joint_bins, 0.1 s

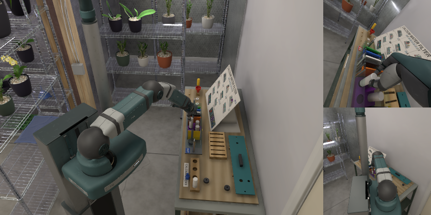R joints -92 79 58 5 0, 19 725 130, 0 2 -100, -4 100 2, 10, tips 15 29 124, 15 64 126, 6 44 66. Torso joints 880. Base. Camera 678 -343 1236, -50 59 -63, 78 63 -3

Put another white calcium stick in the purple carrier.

128 128 129 127 128 0 129 128 128 128 128 128 128 128 128 128 128 128 128
